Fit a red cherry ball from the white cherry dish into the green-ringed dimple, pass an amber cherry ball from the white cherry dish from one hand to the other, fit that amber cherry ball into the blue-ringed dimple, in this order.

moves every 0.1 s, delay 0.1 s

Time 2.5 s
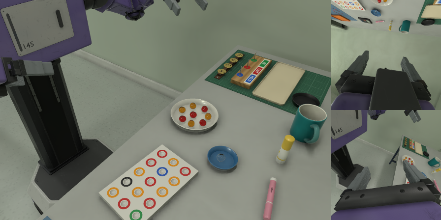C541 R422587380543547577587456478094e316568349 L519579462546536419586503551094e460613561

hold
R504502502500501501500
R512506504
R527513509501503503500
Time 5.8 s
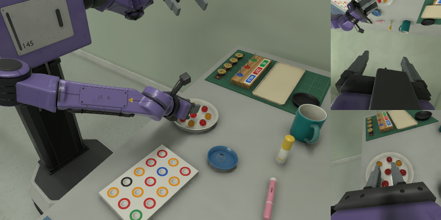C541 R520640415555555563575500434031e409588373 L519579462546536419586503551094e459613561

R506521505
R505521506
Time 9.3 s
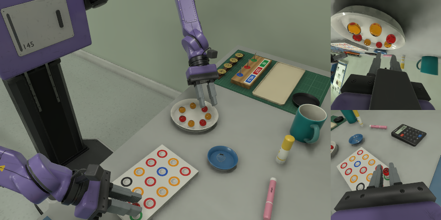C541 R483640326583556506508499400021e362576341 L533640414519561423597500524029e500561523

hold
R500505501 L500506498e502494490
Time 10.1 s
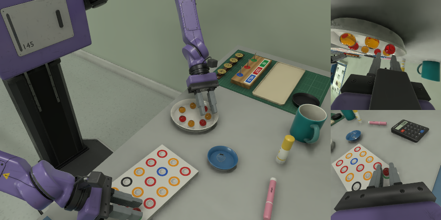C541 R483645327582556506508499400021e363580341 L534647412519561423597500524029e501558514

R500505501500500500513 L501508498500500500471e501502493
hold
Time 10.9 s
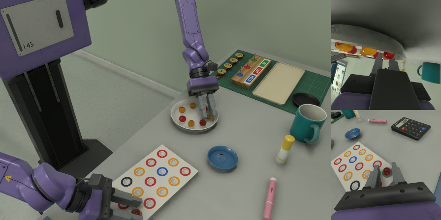C541 R483647327582556506508499400034e363582341 L534649411519561423597500524021e501559511

R491472503503500500500 L495472507500504496500e494485517
R495470510509501500500 L490470502501512487500e492478509
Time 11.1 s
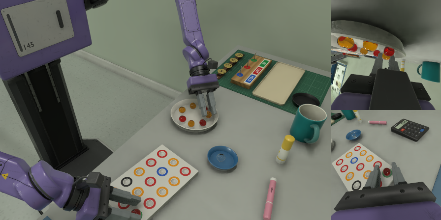C541 R482644327582556507508500400034e362580341 L534646412519561423597500524021e501558512

R501472519515501501509 L483474495502521477500e492476498
R509476528523502502500 L476481486503531465500
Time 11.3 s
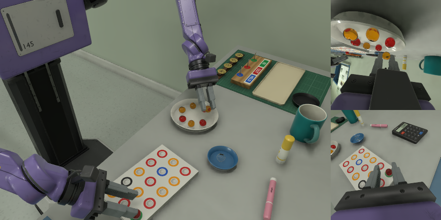C541 R481639328583556508507504400039e360577341 L532641413518560422598493518021e500555515

R514479535529502503500 L472485481503538456500
R517479539532502505500 L469486478503543450500
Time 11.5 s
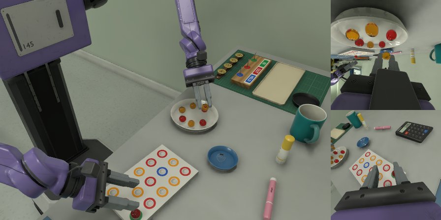C541 R482635332582555514506516402043e360575341 L529638411516558420597475501021e499551513

R518480541534502506500e515506502 L468486478502544448500
R518480542534502508500e518506503 L467487478500544446500
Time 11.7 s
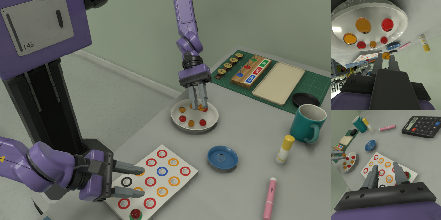C541 R485632339581554523504534406043e362575341 L524636407513556418584450479021e498548510

R518481543534502510500e519507504 L468488478499543446500
R518481542533502512500e522505505 L469489479497542445500e490485471
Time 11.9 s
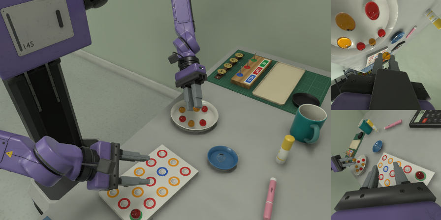C541 R488629345579553532501551414043e365576342 L519634403509553416559429461021e496544506

R518481543532502514500e525503506 L470489479496541444500
R519480543531501516500e528503508 L471488479494540444500
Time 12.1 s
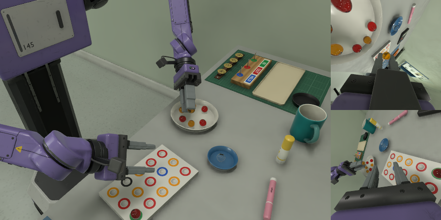C541 R491626352575551541497565424043e368577342 L514632400504550414525416452021e495542501

R518481543531501517500 L471488479493540443500
R517483543529500518500 L473488479492539443500
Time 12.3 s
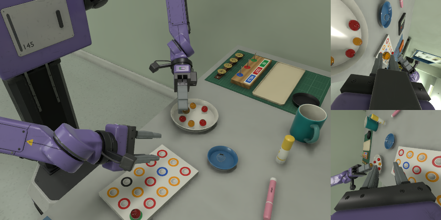C541 R493623359571550549490576436043e372577344 L510631397500547412488412453021e493540496

R517484542527500519500e531504513 L473488479491538443500e493494482
R514489540522500516500 L475488478489535444500e488492472
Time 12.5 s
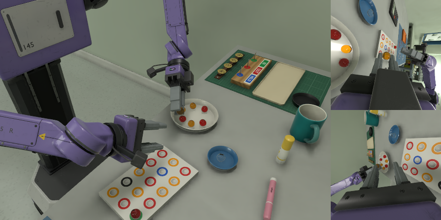C541 R496621365566549557482584449043e377577345 L506629393496544411453420463021e491538492

R511495535516500513500 L476489479488533447500
R506500527 L481491482490526457500
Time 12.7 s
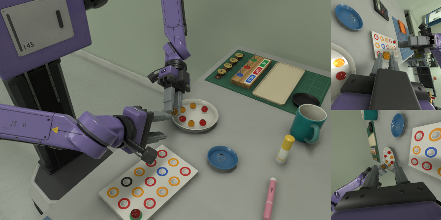C541 R498619372562548563473588460043e381578347 L502627390491542409425437478021e490538489

R503502518 L486493487492519468500
R501502510 L491496493495511481500
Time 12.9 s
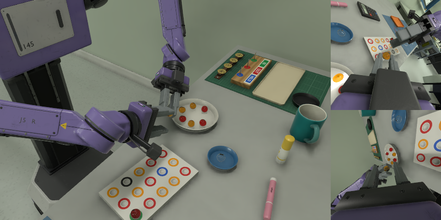C541 R499619376560547565470588464043e384578349 L499625387488539409410457494021e488536484

L496498497
hold
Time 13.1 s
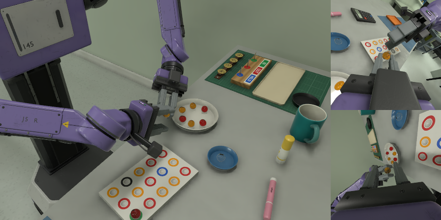C541 R499619377560547565469588464043e384578349 L497625386486538409406466500021e487536482

hold
hold
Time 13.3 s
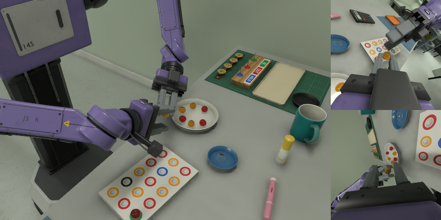C541 R500619378560547565469588464043e384579349 L497625386486538409405468501021e487536482

R500502505
R501504510
R502507515
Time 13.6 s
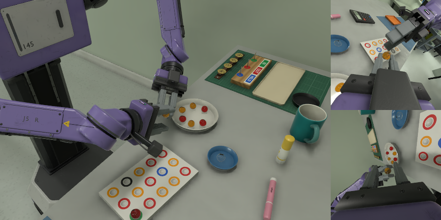C541 R500619378560547565469588464043e384579349 L497625386486538409405468501021e487536482

R503509518
R502509518
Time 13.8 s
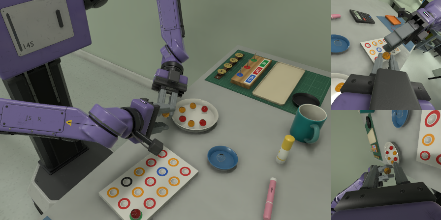C541 R500621381560547565469588464043e385579349 L497625386486538409405468501021e487536482

R502507515
R501505510
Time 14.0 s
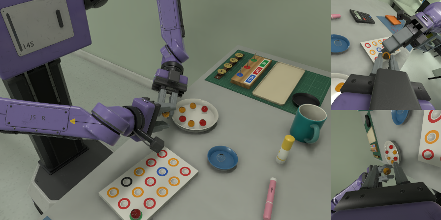C541 R500622384559547565469588464043e385580349 L497625386486538409405468501021e487536482

hold
R500501503
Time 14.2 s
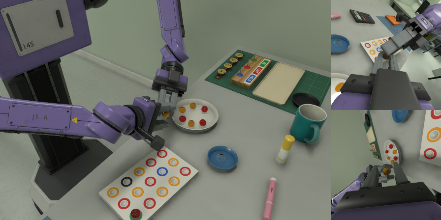C541 R500623385560547565469588464043e385580350 L497625386486538409405468501021e487536482

hold
hold
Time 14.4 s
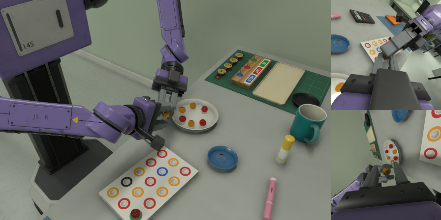C541 R500623386560547565469588464043e386580350 L497625386486538409405468501021e487536482

R500500500500500500476
hold
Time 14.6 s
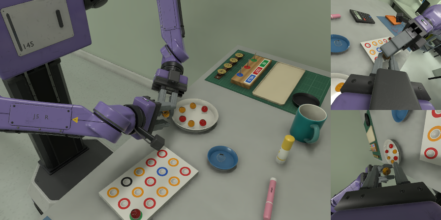C541 R500623386560547565469588464043e386580350 L497625386486538409405468501021e487536482

R500500500
hold
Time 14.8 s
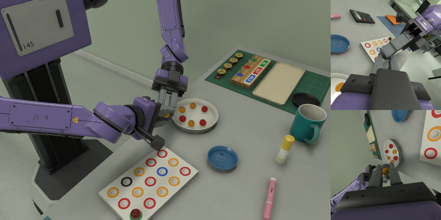C541 R500623386559547565469588464023e386580350 L497625386486538409405468501021e487536482

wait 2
L500500500500500500516
hold
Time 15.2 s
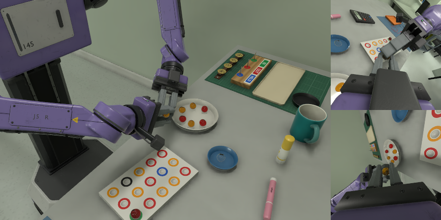C541 R500623386559547565469588464023e386580350 L497625386486538409405468501021e487536482

hold
hold
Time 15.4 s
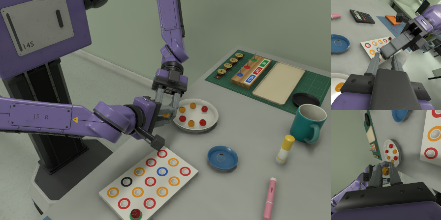C541 R501623386560547565469588464023e386580350 L497625386486538409405468501037e487536482

R500499499 L499500503
R499498496 L499501507
R499497493500500499490 L499501515
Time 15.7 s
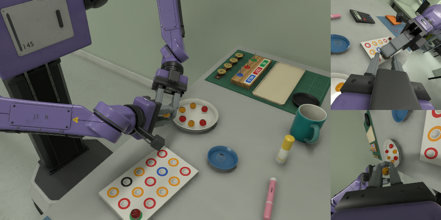C541 R501623386560547565469588464023e386580350 L497625386486538409405468501037e487536482

R499497490499500498500 L500500525
R499500487493498494500 L502493536
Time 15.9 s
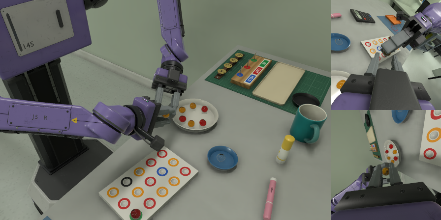C541 R500623384560547565470588464022e385580350 L497625388486538409405468501037e487536483

R498505482484496487500 L505484546
R498510476472493479500 L507474552500501500540e487473541
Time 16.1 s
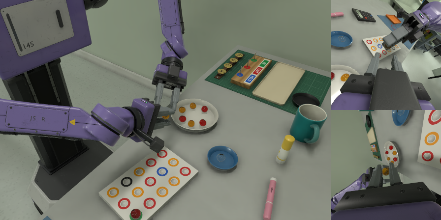C541 R500623382561547564473588461022e385580349 L498624394486538409405468501037e487534486

R497515469462490472500 L508467556500501500540e480469544
R496517464454488469500 L507467552500501500535e477471540
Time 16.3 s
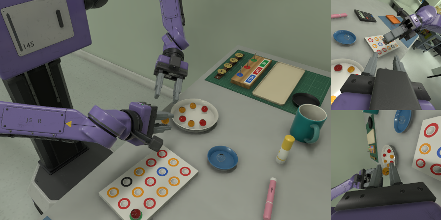C541 R500624379564549559485584448022e383581348 L499620402486538409405468501061e486531493

R495519462449486469500 L506473542
R495520462447485472500 L504482528
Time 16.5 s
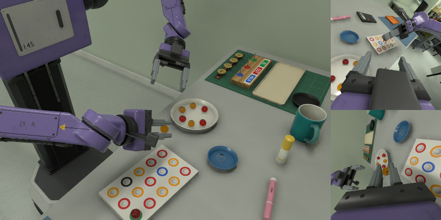C541 R500627373569551551502569428022e380582347 L500615411486538409405468501080e482526499

R496522463447485476500
R497523468453486482500 L501496506
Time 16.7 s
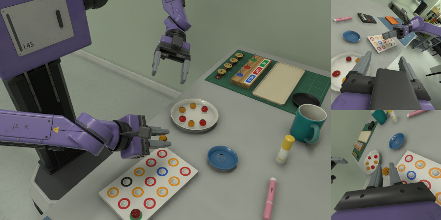C541 R499630367574553542518544412022e377583346 L500612415486538409405468501080e480523504

R497524475463489487500
R498523484475493492500
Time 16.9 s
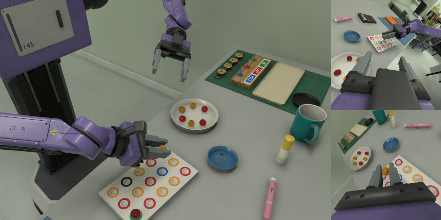C541 R498634362576555533528518406022e375583345 L501611416486538409405468502080e479522505

R498519492
R499513497
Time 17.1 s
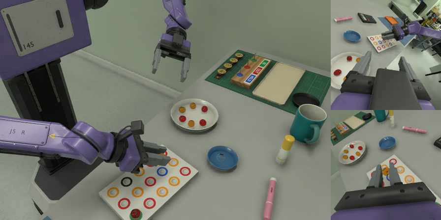C541 R498638359578556529533504406022e374584345 L501611416485538409405468502080e479522505

hold
hold
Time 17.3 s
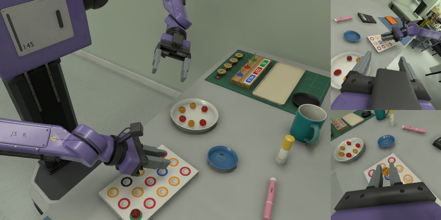C541 R498640359578556528533501406022e374585345 L501611416485538409405468502080e479522505

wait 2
R500503500
R500507500
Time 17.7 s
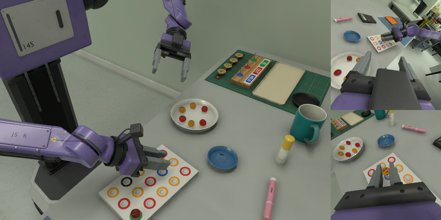C541 R498640359578556528533501406022e374586345 L501611416485538409405468502080e479522505

R500514499
R500519499
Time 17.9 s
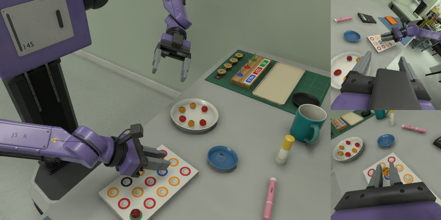C541 R498641359578556528533501406022e374586345 L501611416485538409405468502080e479522505

R500519499
R500516500
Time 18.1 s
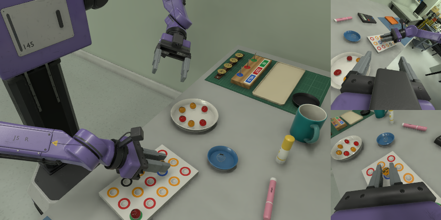C541 R498643359578556528533501406022e375588345 L501611416485538409405468502080e479522505

R500510500
hold
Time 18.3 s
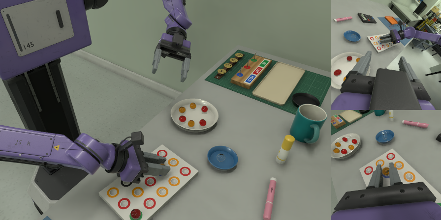C541 R498646358578556528533501406022e375590346 L501611416485538409405468502080e479522505

hold
hold
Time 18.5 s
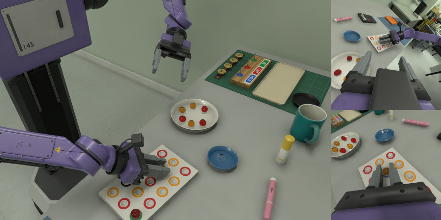C541 R498647359578556528533501406022e375591346 L501611416485538409405468502080e479522505

hold
R500500500500499500512
hold
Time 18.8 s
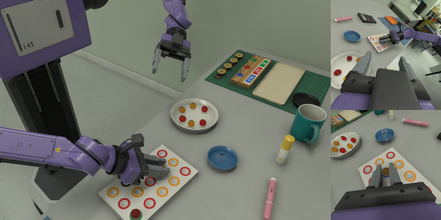C541 R498648359578556528533501406022e375591346 L501611416485538409405468502080e479522505

hold
hold
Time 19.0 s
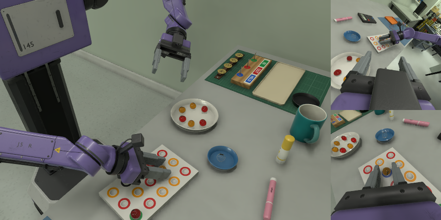C541 R498648359578556528533501406034e375591346 L501611416485538409405468502080e479522505

R499497499
R497493499
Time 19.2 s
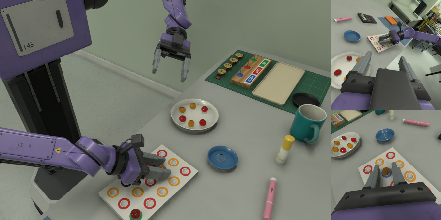C541 R498648359578556528534501406034e375591346 L501611416485538409405468502080e479522505

R493484497e493485495
R488474496
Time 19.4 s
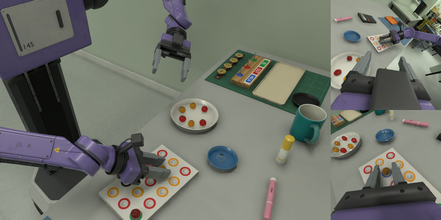C541 R498646358578556528534501406034e375591346 L501611416485538409405468502080e479522505

R481466494
R473462491
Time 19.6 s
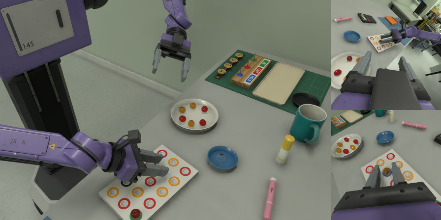C541 R496642358578556528534501406034e373588345 L501611416485538409405468502080e479522505

R467461489500500500540
R462461487500500500540
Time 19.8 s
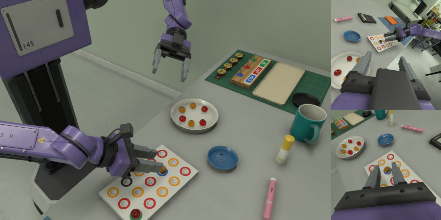C541 R492636356578556528533500406034e369584343 L501611416485538409405468502080e479522505

R464464488500500500538
R471471490
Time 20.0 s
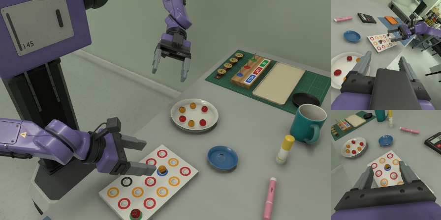C541 R486630354578556528533500406074e363580341 L501611416485538409405468502080e479522505

R481481494
R490490497
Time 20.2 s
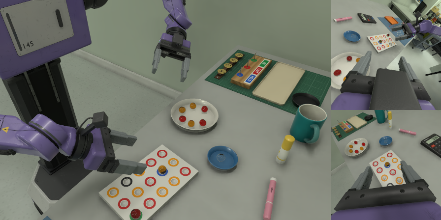C541 R481626352578556527533500406080e357577340 L500611416485538409405468502080e479522505

hold
hold
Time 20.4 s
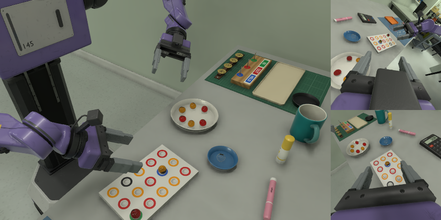C541 R480624352578556528533500406080e355576340 L501611416485538409405468502080e479522505

hold
hold
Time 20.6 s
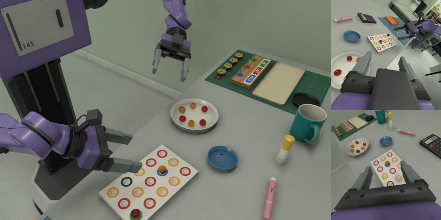C541 R480624352578556528533500406080e354576340 L501611416485538409405468502080e479522505

hold
hold
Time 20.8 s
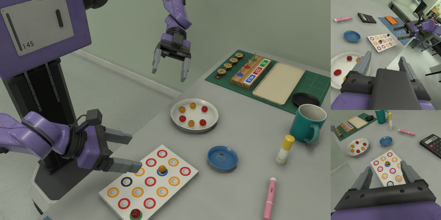C541 R479624352578556528533500406080e354576340 L501611416485538409405468502080e479522505

hold
hold
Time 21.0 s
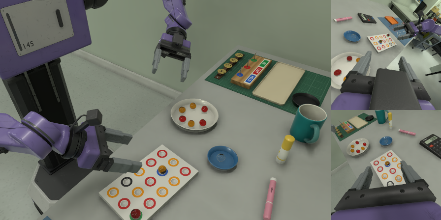C541 R479624352578556528533500406080e354576340 L501611416485538409405468502080e479522505

hold
